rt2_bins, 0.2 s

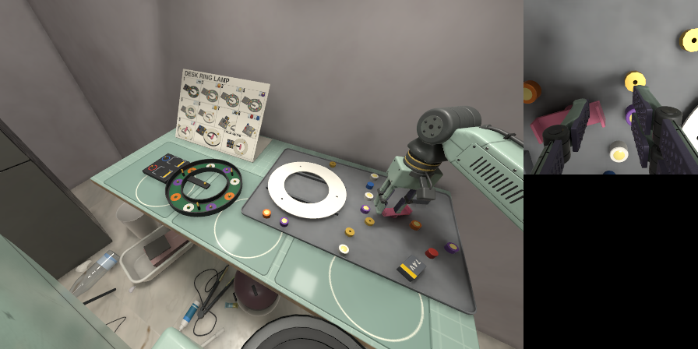R 697 -107 84, 0 1 -100, -30 96 1, 38. Base. Head 28 43. Camera 229 39 520, 64 35 -68, 47 -88 0

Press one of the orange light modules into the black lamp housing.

0 141 91 128 128 128 141 173 128 128 128 128 128
